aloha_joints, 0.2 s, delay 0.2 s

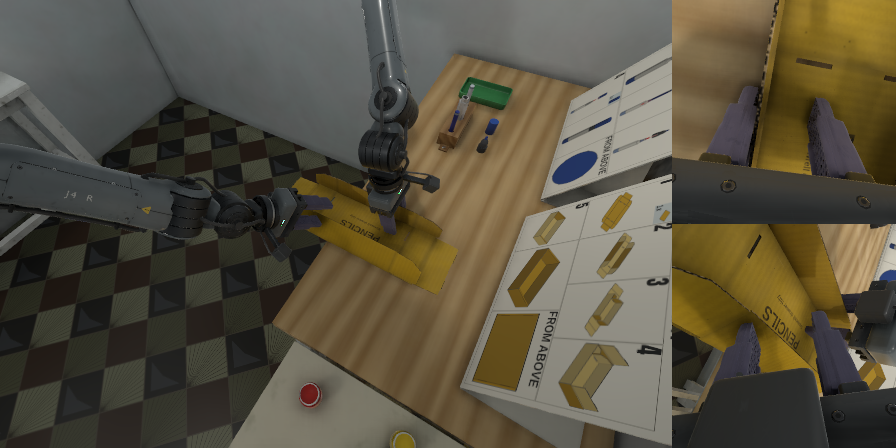R joints -2 47 -65 90 1 8 -69, 278 -130 864, 42 70 -57, 29 49 82, 45. L joints 28 -1 -71 51 -24 -56 -91, 421 -39 817, 24 3 -97, -1 -100 -3, 43. Torso joints 659. Base. Camera 530 -448 1445, -30 45 -84, 86 50 -4
[0.494, -0.013, -1.244, 0.894, -0.411, -0.974, -1.581, 0.45, -0.037, 0.820, -1.129, 1.566, 0.020, 0.140, -1.209, 0.48, 0.659, 0.000, 0.000, 0.000]

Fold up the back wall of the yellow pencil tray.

[0.496, -0.027, -1.261, 0.857, -0.390, -0.964, -1.585, 0.46, -0.028, 0.764, -1.140, 1.503, 0.021, 0.154, -1.224, 0.48, 0.658, 0.000, 0.000, 0.000]
